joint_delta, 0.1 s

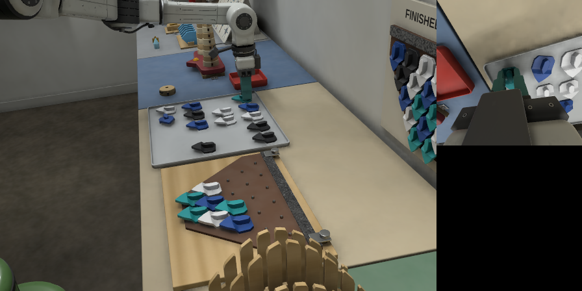R joints -62 72 89 62 -74 -82 5, 884 255 825, -1 0 -100, -12 -99 1, 21. Torso joints 436. Base. Camera 627 -957 1334, 11 87 -48, 98 -18 -10

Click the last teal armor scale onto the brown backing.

R500499500498501501501479 B500500500
